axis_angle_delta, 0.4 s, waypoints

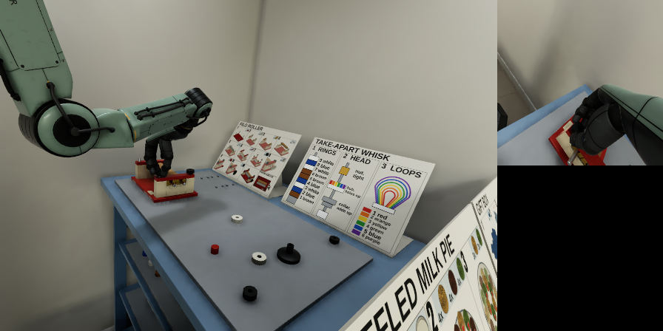R 462 210 117, 0 0 -100, -30 96 0, 17, tips 19 35 149, 31 72 150, 8 71 149, -13 52 67. Base. Camera 123 -541 370, 68 69 -25, 73 -68 13

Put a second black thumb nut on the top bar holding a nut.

position: 0.0 0.0 -0.2; rotation: -0.98 0.16 -0.07 0.1; gripper: 2.2; thumb: 0.0 -0.3 0.0; index: 0.0 0.3 0.0; middle: 0.0 0.2 0.0; ring: 0.0 0.0 0.0
base: 0.0 0.0 0.0
